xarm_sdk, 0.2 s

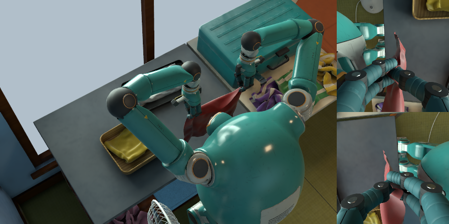R 252 -166 1097, -15 8 -99, -99 1 15, 0, tips 0 -2 145, 12 0 145, -12 5 148. L 254 76 1095, -13 0 -99, 99 -1 -13, 0, tips 0 5 144, 12 -2 148, -12 -3 146. Base. Camera -393 620 2466, 43 -29 -85, -53 -85 2
right.set_servo_cartesian([252.4, -166.3, 1097.0, 171.6, 4.2, -91.3])
right.set_gripper_position(0)
right.move_thumb(0.0, -2.2, 145.0)
right.move_index(11.5, -0.1, 144.8)
right.move_middle(-11.5, 4.8, 147.9)
left.set_servo_cartesian([254.4, 76.5, 1094.8, -172.4, 0.3, 89.2])
left.set_gripper_position(0)
left.move_thumb(0.0, 5.1, 144.5)
left.move_index(11.5, -2.1, 148.0)
left.move_middle(-11.5, -3.4, 145.8)
base.move(0.0, 0.0, 0.0)

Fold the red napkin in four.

right.set_servo_cartesian([248.2, -167.6, 1081.1, 171.2, 4.1, -91.5])
right.move_thumb(0.0, 23.1, 128.7)
right.move_index(11.5, -16.2, 136.1)
right.move_middle(-11.5, -18.7, 134.8)
left.set_servo_cartesian([250.3, 77.5, 1077.8, -172.0, 0.4, 89.2])
left.move_thumb(0.0, -19.0, 129.8)
left.move_index(11.5, 20.5, 134.7)
left.move_middle(-11.5, 16.6, 135.8)
base.move(-0.1, 0.0, 0.0)
